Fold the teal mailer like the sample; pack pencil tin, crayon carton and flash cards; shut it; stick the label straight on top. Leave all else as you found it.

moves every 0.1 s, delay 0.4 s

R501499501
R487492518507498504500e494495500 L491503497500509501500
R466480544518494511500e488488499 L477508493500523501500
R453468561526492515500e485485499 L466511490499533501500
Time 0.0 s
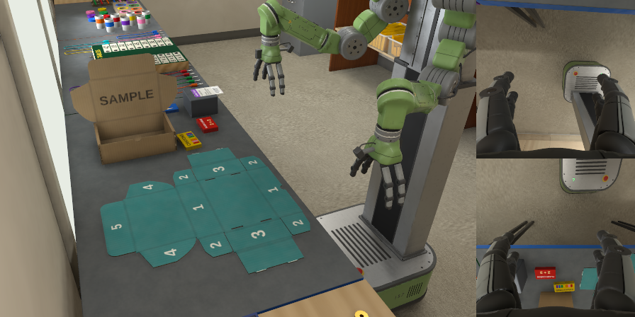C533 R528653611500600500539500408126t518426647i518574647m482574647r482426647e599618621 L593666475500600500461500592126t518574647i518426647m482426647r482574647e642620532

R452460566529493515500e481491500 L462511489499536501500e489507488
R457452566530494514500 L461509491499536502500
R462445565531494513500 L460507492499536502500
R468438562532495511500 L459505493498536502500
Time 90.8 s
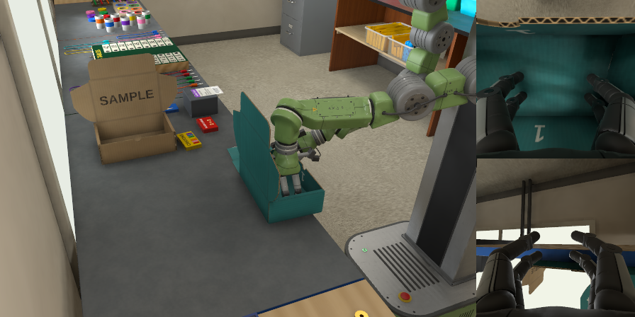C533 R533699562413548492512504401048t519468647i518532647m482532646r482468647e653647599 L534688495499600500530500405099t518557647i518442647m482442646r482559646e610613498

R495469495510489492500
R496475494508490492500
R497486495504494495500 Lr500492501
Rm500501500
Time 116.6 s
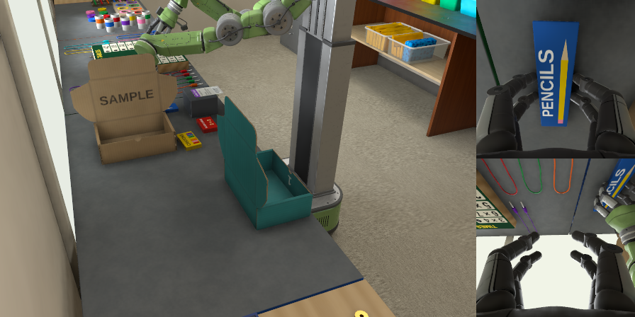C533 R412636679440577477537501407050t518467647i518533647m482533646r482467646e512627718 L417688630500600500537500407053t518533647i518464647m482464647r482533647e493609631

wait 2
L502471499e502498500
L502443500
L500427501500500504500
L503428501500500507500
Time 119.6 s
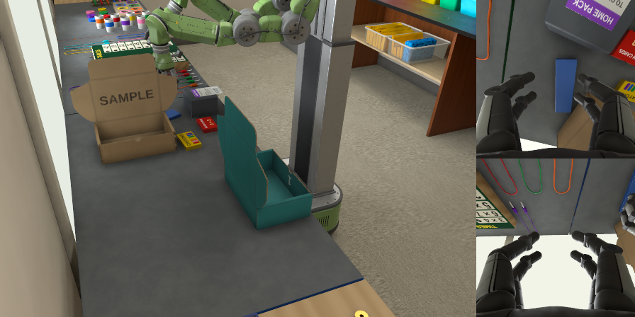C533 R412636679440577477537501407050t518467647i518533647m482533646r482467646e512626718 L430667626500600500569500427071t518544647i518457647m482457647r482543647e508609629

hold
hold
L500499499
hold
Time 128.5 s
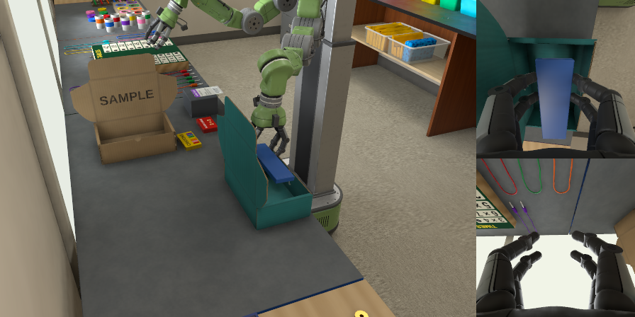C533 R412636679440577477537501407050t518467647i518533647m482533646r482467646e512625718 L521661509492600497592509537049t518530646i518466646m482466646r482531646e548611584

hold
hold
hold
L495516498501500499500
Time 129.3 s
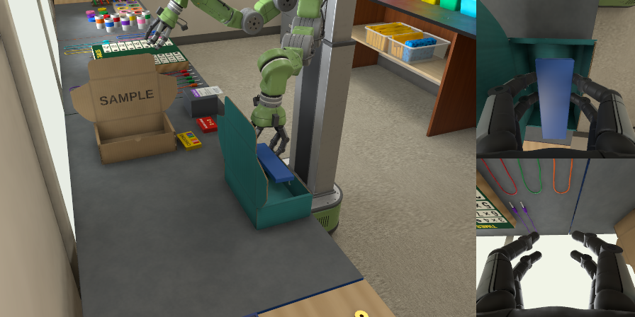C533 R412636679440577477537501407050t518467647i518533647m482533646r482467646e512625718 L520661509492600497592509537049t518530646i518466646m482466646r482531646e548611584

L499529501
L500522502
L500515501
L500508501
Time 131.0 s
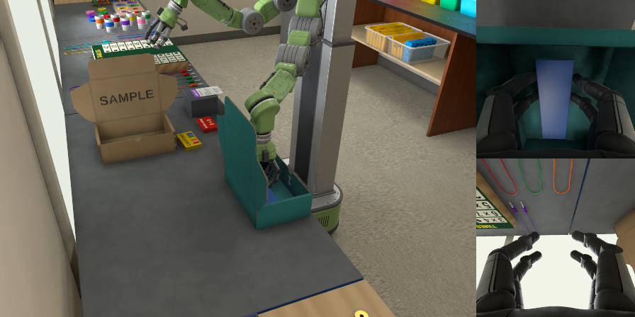C533 R412636679440577477537501407050t518467647i518533647m482533646r482467646e512625718 L516687507497600499593503538053t518533647i518463647m482464647r482533646e544619580

Li500501500r500504501
hold
hold
L501496501
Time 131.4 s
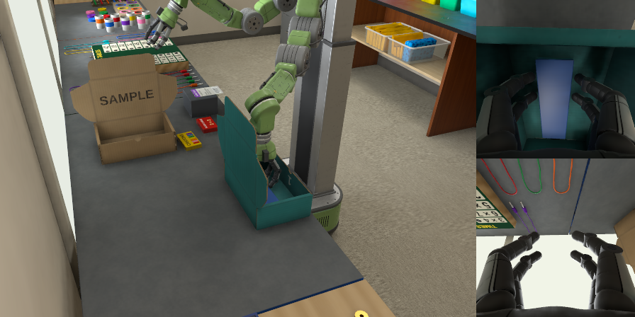C533 R412636679440577477537501407050t518467647i518533647m482533646r482467646e512625718 L516687507497600499593503538064t518539647i518459647m482459647r482538646e544619580

L501490501
L502476501
L503459502499500501500r500499500
L506447504499500503500
L510443506499500504500
L511455505499500503500
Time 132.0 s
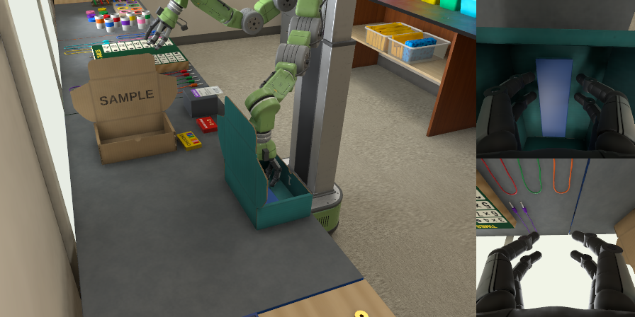C533 R412636679440577477537501407050t518467647i518533647m482533646r482467646e512625718 L516686507497600499593503538064t518540647i518460647m482459647r482541647e545618580

L507477503
hold
hold
hold
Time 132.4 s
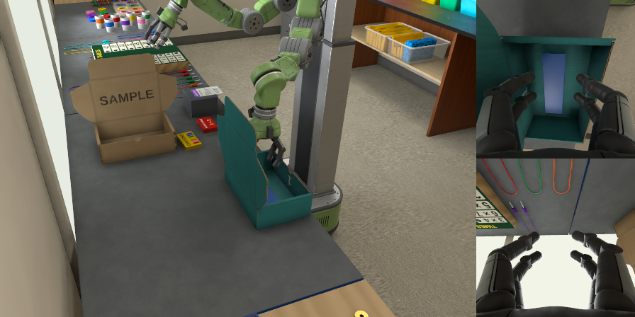C533 R412636679440577477537501407050t518467647i518533647m482533646r482467646e512625718 L518666508493600497592507538064t518540647i518460647m482459647r482541647e547612583

hold
L501498502
hold
L501499502
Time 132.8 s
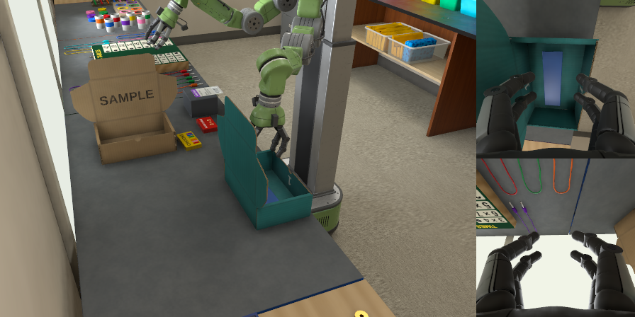C533 R412636679440577477537501407050t518467647i518533647m482533646r482467646e512625718 L520661509492600496592508538064t518540647i518460647m482459647r482541647e548610584

hold
hold
hold
L508471503496500502500t500506500i500495500m500495500r500505500
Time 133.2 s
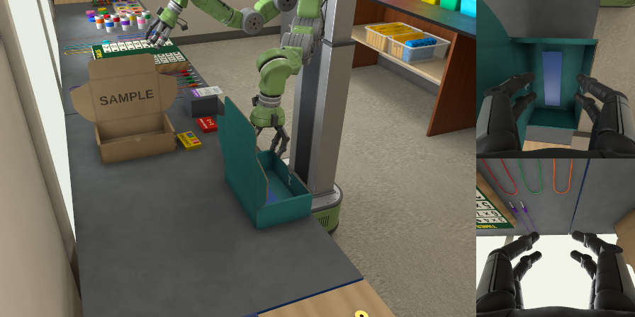C533 R412636679440577477537501407050t518467647i518533647m482533646r482467646e512625718 L520661509492600497592508538064t518540647i518460647m482459647r482541647e548610584

L516443505492500504500t500512500i500489500m500489500r500511500
L518428507490500504500t500516500i500484500m500484500r500516500e511484514
L515429507490500504500t500518500i500482500m500482500r500518500
L504429504490500504500t500517500i500481500m500481500r500519499
Re499499500 L492431501490500504500t500513500i500485499m500485499r500515499e497479498
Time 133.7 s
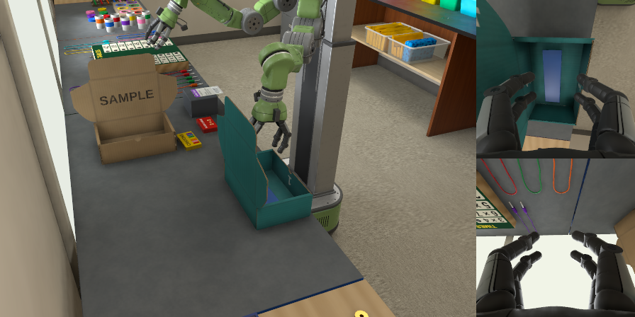C533 R412636678440577477537501407050t518467647i518533647m482533646r482467646e512626718 L522654509491599493592511537069t518543647i518458647m482458647r482542647e549610585

L474438500490502503500t500510499e488485492
Re499500500 L460452503490505503500t500505500m500496500e482489493
L451479517494514500500t500502500
L451506532497522496500t500499500i500499500
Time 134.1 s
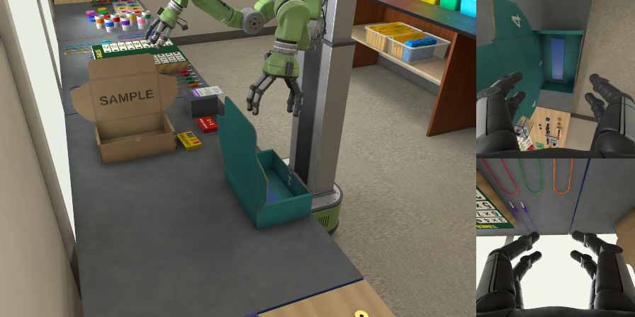C533 R412636679440577477537501407050t518467647i518533647m482533646r482467646e512625718 L525624510485596478591522535112t518564647i518436647m482436647r482564647e552602590

L456527541500526494500
L462537543502527493500
L465543544503528492500
L466544543504527492500
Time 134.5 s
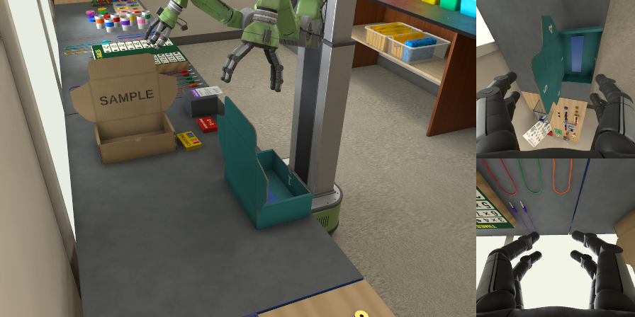C533 R412636678440577477537501407050t518467647i518533647m482533646r482467646e512625718 L508610514480593470595527519124t518571647i518431646m482430647r482570646e546597589

L465544543504527492500
L466543543504527492500
L466543544503527492500
L466544544503527492500
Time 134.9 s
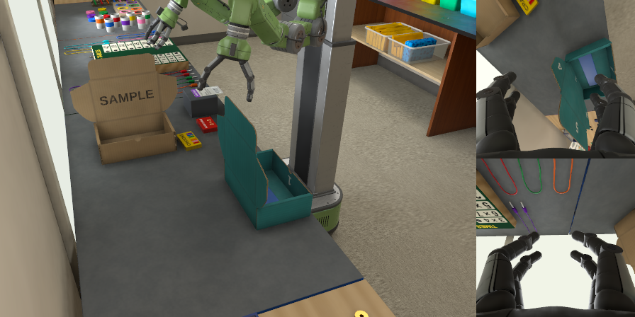C533 R412636679440577477537501407050t518467647i518533647m482533646r482467646e512625718 L491626532480596480597516481124t518570646i518430646m482430647r482570646e541605597

L466543544503527492500
L465543544503527492500
L465543543503527492500
L468540540503525493500
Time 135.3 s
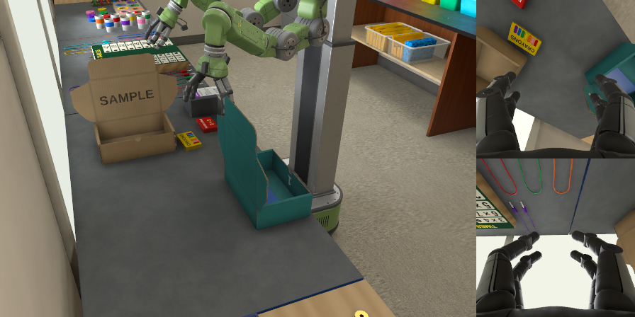C533 R412636679440577477537501407050t518467647i518533647m482533646r482467646e512625718 L476644550487599491584506446124t518570646i518430646m482430647r482570646e536613604

L480524526502516496500
L494508510
hold
hold
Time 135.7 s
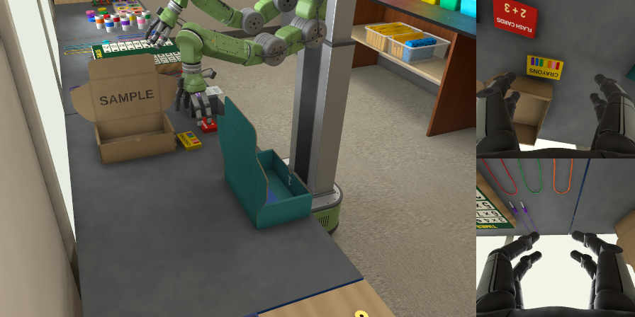C533 R412636679440577477537501407050t518467647i518533647m482533646r482467646e512625718 L462663568498600499557500418124t518570646i518430646m482430647r482570646e528619608

hold
hold
L500500499
L500500499
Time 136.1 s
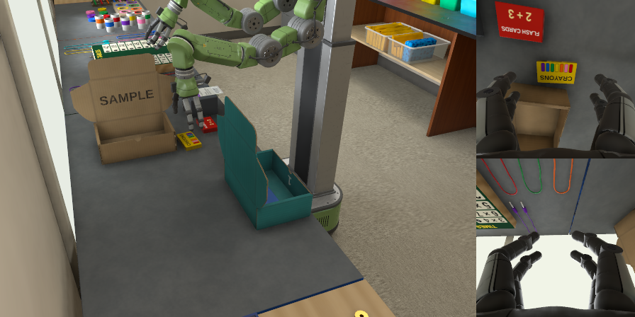C533 R412636679440577477537501407050t518467647i518533647m482533646r482467646e512625718 L458667573500600500549500413124t518570646i518430646m482430647r482570646e524621610

hold
hold
L500514499500501500500
L498528498
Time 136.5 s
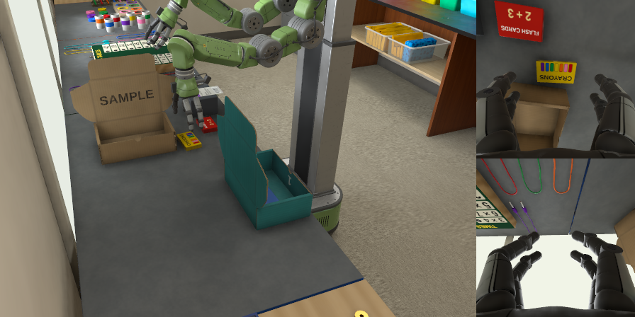C533 R412636679440577477537501407050t518467647i518533647m482533646r482467646e512625718 L458667572500600500549500413124t518570646i518430646m482430647r482570646e524621610

L498533498500501500500
L499530499500501501500
L500525500
L501521500
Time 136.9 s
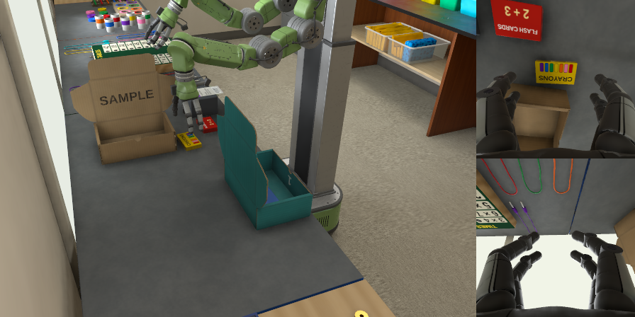C533 R412636679440577477537501407050t518467647i518533647m482533646r482467646e512625718 L458671572500600500548500412124t518570646i518430646m482430647r482570646e524622609

L501517500
L501514501
L501507501
hold
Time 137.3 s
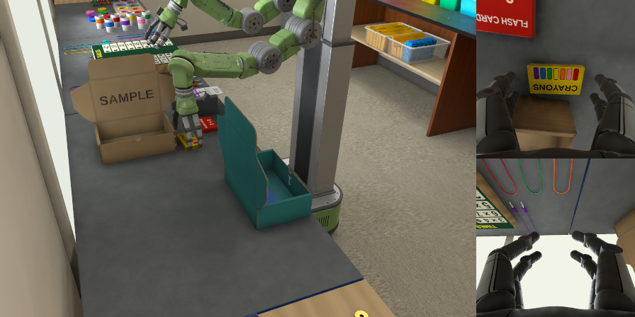C533 R412636679440577477537501407050t518467647i518533647m482533646r482467646e512625718 L457684571500600501547500412124t518570646i518430646m482430647r482570646e524627609

L501499500
hold
Lt500497500i500504500m500502499r500497500
Lt500495500i500506500m500504499r500495500
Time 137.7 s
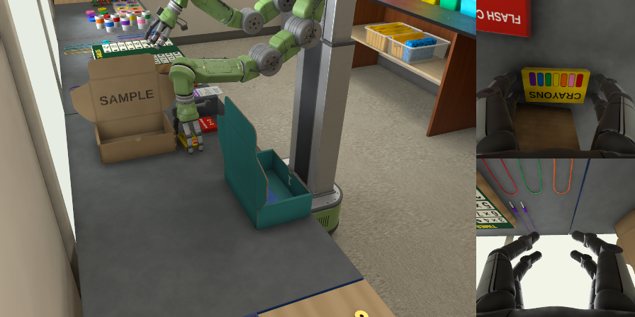C533 R412636679440577477537501407050t518467647i518533647m482533646r482467646e512625718 L457689571500600500547500412124t518570646i518430646m482430647r482570646e524629610

Lm500504500r500495500
Lt500496500i500505500m500505500r500495500
Li500506500m500506500r500495500
Lt500498500r500495500
Lt500498500i500506500m500505500r500495500
Lt500497500i500506500m500505500r500495500
Lt500497500i500506500m500505500r500495500
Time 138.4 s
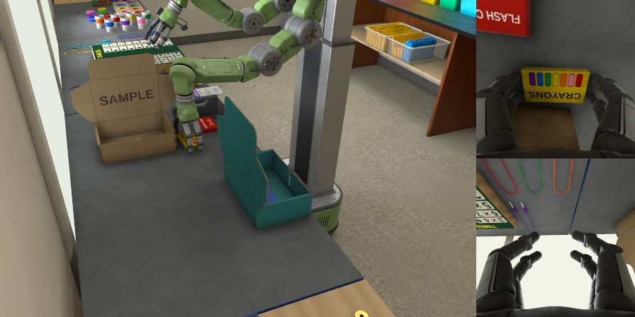C533 R412636679440577477537501407050t518467647i518533647m482533646r482467646e512625718 L457689571500600500547500412112t518564647i518436646m482434647r482564647e524629610

Lt500496500i500506500m500505500r500495500
Lt500496500i500501500m500505500r500499500
Lt500496500m500501500
Lt500498501i500506501m500505501r500494501
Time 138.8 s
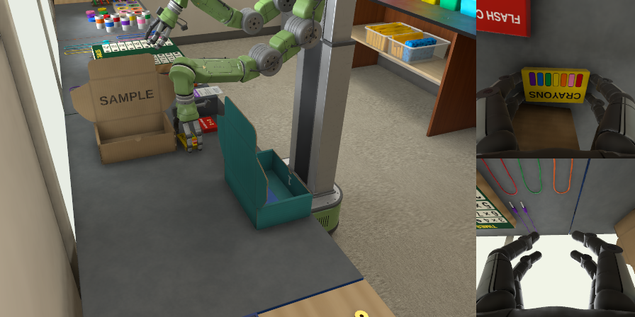C533 R412636679440577477537501407050t518467647i518533647m482533646r482467646e512625718 L457688571500600500547500412103t518561647i518443646m482441646r482559646e524629610

Lt500495501i500513501m500511501r500487501
Lt500491501i500519501m500517501r500482501
Li500517501
Li500516500
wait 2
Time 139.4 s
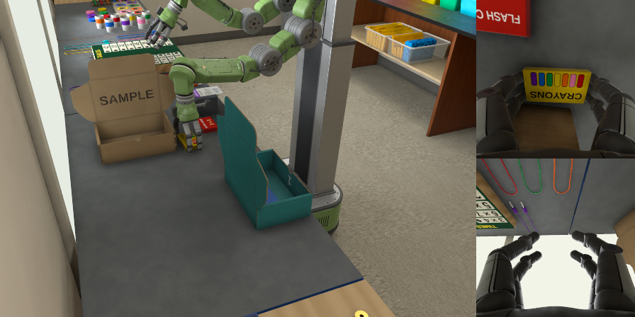C533 R412636679440577477537501407050t518467647i518533647m482533646r482467646e512625718 L457688571500600500547500412096t518558647i518446647m482445647r482557646e524629610

L501472501
L500444500
L496429498498500503500
L493431497497500505500
L486432494495500509500
L483435489493500512500
L495443481493501511500
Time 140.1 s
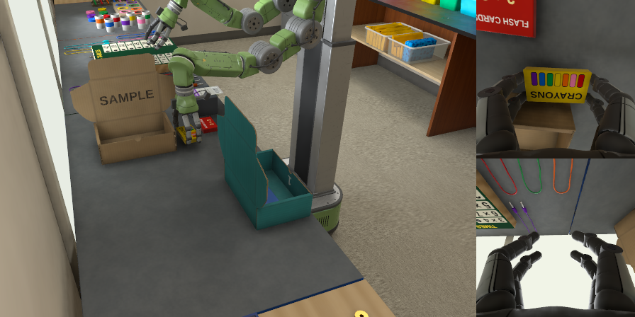C533 R412636679440577477537501407050t518467647i518533647m482533646r482467646e512625718 L457678571499600500547500412095t518558647i518447647m482446647r482557646e524625609

L512451473495501507500
L529459466496501503500
L539465460497501501500
Re499501500 L544468458498501500500e517477485
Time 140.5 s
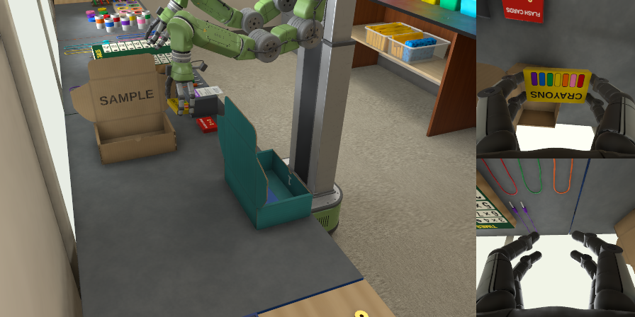C533 R412636679440577477537501407050t518467647i518533647m482533646r482467646e512625718 L451650568487599493547500412095t518558647i518447647m482446647r482557646e522616608

L545468458498501499500
L545469459498501498500
L545470459498501498500
L544468458497501499500
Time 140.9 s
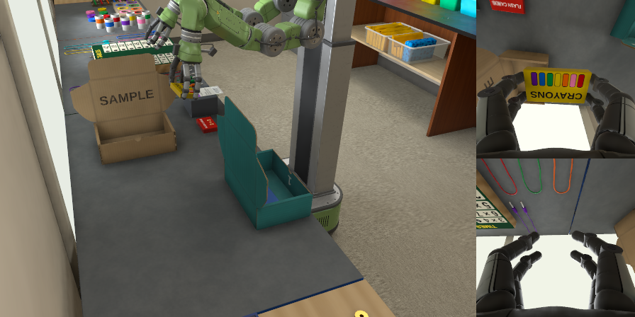C533 R412636679440577477537501407050t518467647i518533647m482533646r482467646e512625718 L461632554480597487546497411095t518558647i518447647m482446647r482557646e527609604

L545468458497501499500
L545468459497501499500
L544470460498501499500
L540485464499501498500
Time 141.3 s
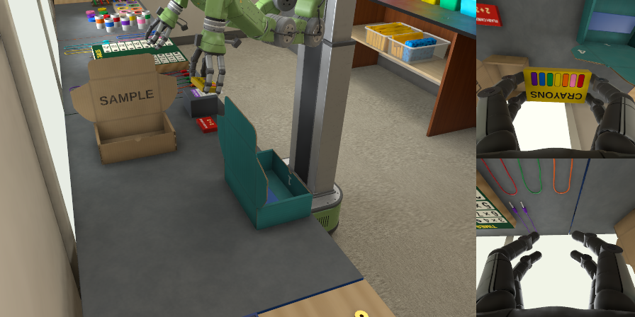C533 R412636679440577477537501407050t518467647i518533647m482533646r482467646e512626718 L480619536481597485544495410095t518558647i518447647m482446647r482557646e533599596

Re499501500 L536506469500501498500e512495484
L529533477502501498500e512509491
L523551483503501497500e510519496
Re498500499 L520562486504501496500e507529495
